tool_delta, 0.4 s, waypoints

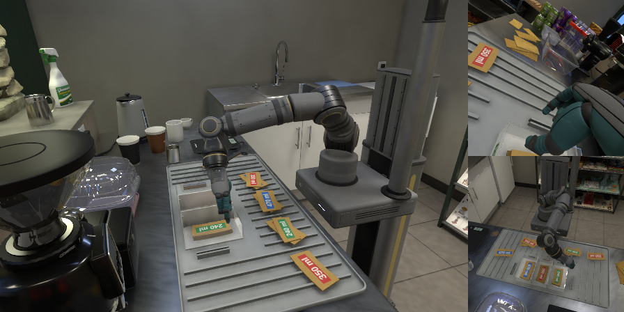R -28 420 606, 16 99 -5, -5 -4 -100, 25, tips 13 14 104, 13 65 105, 5 36 62. Base. Camera 509, -1 40 92, 100 3 0

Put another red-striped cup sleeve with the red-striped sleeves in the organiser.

R585547529486511553504t500498500i500502500m500500500 B500500500
